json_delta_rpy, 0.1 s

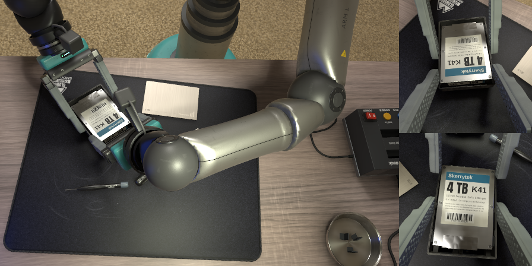R 437 49 26, 12 68 -72, 98 -17 -1, 77. L 446 99 48, -11 -63 -76, -98 18 0, 69. Camera 584 301 632, -38 -13 -92, -63 76 16

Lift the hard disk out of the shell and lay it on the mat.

{"right": {"position": {"x": 0.0, "y": 0.0, "z": -0.6}, "grip": 0.85}, "left": {"grip": 0.74}}
